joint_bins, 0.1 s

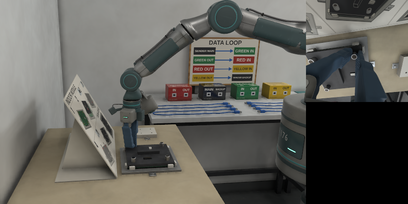R joints 11 67 64 0 49 -165, 718 -138 37, 0 0 -100, -44 -90 0, 15. Torso joints 258. Base. Camera 822 932 498, -16 -95 -27, -99 16 2

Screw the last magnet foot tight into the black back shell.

128 129 127 128 129 127 30 128 128 128 128
